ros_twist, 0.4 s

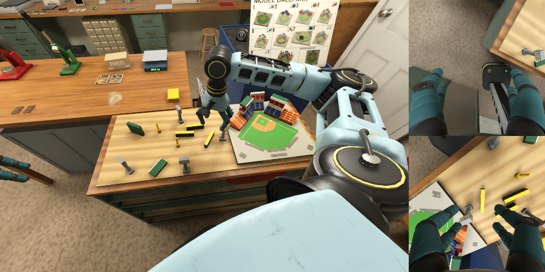R 425 -277 161, 0 0 -100, 82 57 0, 59, tips 19 -38 131, 19 38 131, -19 38 131, -19 -37 131. L 466 307 248, 0 0 -100, 0 -100 0, 112, tips 19 66 131, 19 -66 131, -19 -66 131, -19 66 131. Base. Head -32 53. Camera 116 -40 579, 51 -32 -80, -53 -85 0

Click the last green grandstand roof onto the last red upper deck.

right_twist: {linear: {x: 0.013, y: 0.168, z: -0.028}, angular: {x: -0.01, y: 0.01, z: 1.53}}
right_gripper: {position: 0.059}
right_thumb: {thumb_x: 0.000, thumb_y: 0.000, thumb_z: 0.000}
right_index: {index_x: 0.000, index_y: 0.000, index_z: 0.000}
right_middle: {middle_x: 0.000, middle_y: 0.000, middle_z: 0.000}
right_ring: {ring_x: 0.000, ring_y: 0.000, ring_z: 0.000}
left_twist: {linear: {x: 0.001, y: 0.001, z: -0.001}, angular: {x: 0.00, y: 0.00, z: 0.00}}
left_gripper: {position: 0.112}
left_thumb: {thumb_x: 0.000, thumb_y: 0.000, thumb_z: 0.000}
left_index: {index_x: 0.000, index_y: 0.000, index_z: 0.000}
left_middle: {middle_x: 0.000, middle_y: 0.000, middle_z: 0.000}
left_ring: {ring_x: 0.000, ring_y: 0.000, ring_z: 0.000}
cmd_vel: {linear: {x: 0.000, y: 0.000}, angular: {z: 0.000}}
head: {pan: 0.00, tilt: 0.00}
